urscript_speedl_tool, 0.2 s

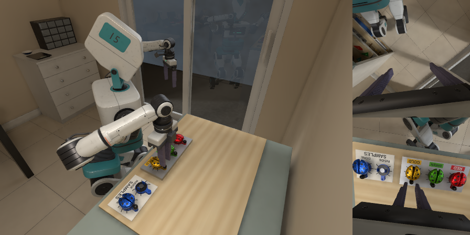R -49 592 534, 0 100 0, 51 0 86, 27. L -47 583 1255, 0 100 0, -42 0 91, 128. Base. Camera 672, 0 58 81, 100 1 0

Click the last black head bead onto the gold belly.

speedl(in_tool([-0.001, 0.000, -0.176, 0.00, -0.01, 0.00]), a=5) # right
rq_move(122) # right
speedl(in_tool([0.000, 0.000, 0.000, 0.00, 0.00, 0.00]), a=5) # left
rq_move(0) # left
set_base([0.000, 0.000, 0.00])
